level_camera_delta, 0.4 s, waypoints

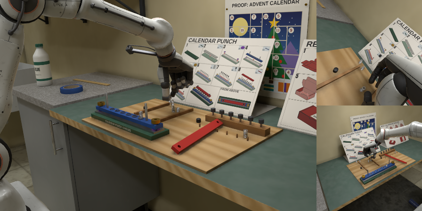R 34 304 1123, 2 100 5, 39 -5 92, 12, tips 24 43 154, 25 91 157, 9 62 105, -14 57 94, -31 56 85. Base. Camera 1229, -1 28 96, 100 5 0

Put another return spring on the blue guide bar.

R510523516501504498501t500500500m500500500r500500500l501500499 B500500500
